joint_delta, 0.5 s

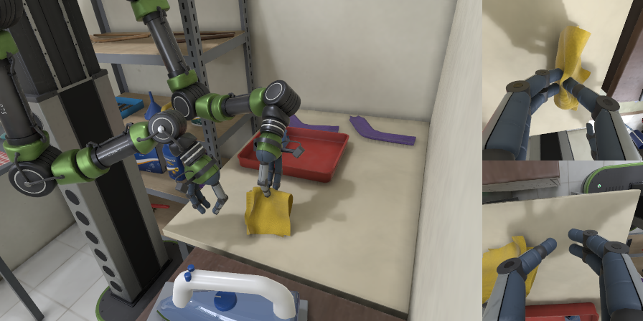R joints -30 -12 122 -19 -74 -150, 406 -72 62, 0 1 -100, -100 0 0, 15, tips 0 -17 146, 12 16 146, -12 16 147. L joints -10 12 95 52 -92 109, 528 27 79, 0 -22 -98, 1 -98 22, 0, tips 0 8 146, 12 -8 147, -12 -10 147. Torso joints 660. Base. Camera 828 -572 592, -45 72 -53, 88 47 -11

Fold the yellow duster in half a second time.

R500500500500500500501t500500500i500500500m500500500 L630484413581463349500t500492497i500508497m500506498 B500500500
